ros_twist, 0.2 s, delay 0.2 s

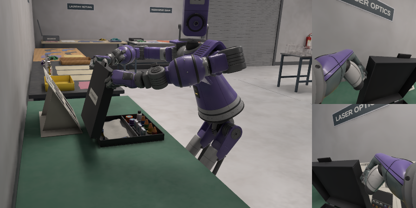R 576 -104 279, 31 75 -58, 89 0 46, 0, tips 21 43 80, 18 44 123, 6 43 74, -10 40 66. L 576 252 279, 31 -75 -58, -89 -1 -46, 0, tips 21 -44 80, 17 -49 125, 6 -44 74, -10 -40 66. Base. Camera 842 1486 556, -34 -90 -27, -94 34 3

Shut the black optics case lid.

right_twist: {linear: {x: -0.086, y: 0.002, z: -0.030}, angular: {x: 0.00, y: 0.00, z: 0.00}}
right_gripper: {position: 0.000}
right_thumb: {thumb_x: 0.000, thumb_y: 0.000, thumb_z: 0.000}
right_index: {index_x: 0.000, index_y: 0.000, index_z: 0.000}
right_middle: {middle_x: 0.000, middle_y: 0.000, middle_z: 0.000}
right_ring: {ring_x: 0.000, ring_y: 0.000, ring_z: 0.000}
left_twist: {linear: {x: -0.081, y: -0.001, z: -0.028}, angular: {x: 0.00, y: 0.00, z: 0.00}}
left_gripper: {position: 0.000}
left_thumb: {thumb_x: 0.000, thumb_y: 0.000, thumb_z: 0.000}
left_index: {index_x: 0.000, index_y: 0.000, index_z: 0.000}
left_middle: {middle_x: 0.000, middle_y: 0.000, middle_z: 0.000}
left_ring: {ring_x: 0.000, ring_y: 0.000, ring_z: 0.000}
cmd_vel: {linear: {x: 0.000, y: 0.000}, angular: {z: 0.00}}
